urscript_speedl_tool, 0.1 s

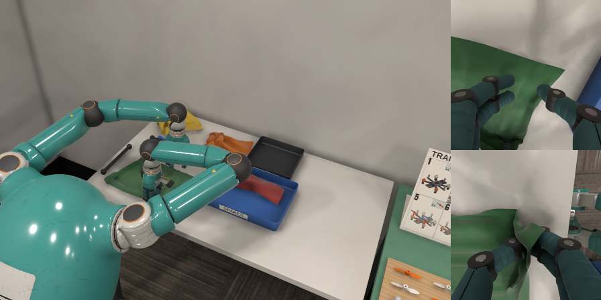R -199 1136 1080, 0 100 0, -42 0 -91, 0, tips 0 -3 146, 12 1 146, -12 4 147. L -127 1096 1237, 0 100 0, 97 0 -23, 27, tips 0 22 146, 12 -21 147, -12 -21 146. Base. Camera 1163, 3 64 77, 100 -5 0

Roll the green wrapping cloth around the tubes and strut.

speedl(in_tool([0.000, 0.000, 0.000, 0.00, 0.00, 0.00]), a=5) # right
rq_move(254) # right
set_thumb([0.000, 0.000, 0.000]) # right
set_index([0.000, 0.000, 0.000]) # right
set_middle([0.000, 0.000, 0.000]) # right
speedl(in_tool([-0.005, 0.051, 0.057, -0.03, 0.02, 0.40]), a=5) # left
rq_move(200) # left
set_thumb([0.000, 0.000, 0.000]) # left
set_index([0.000, 0.000, 0.000]) # left
set_middle([0.000, 0.000, 0.000]) # left
set_base([0.000, 0.000, 0.00])
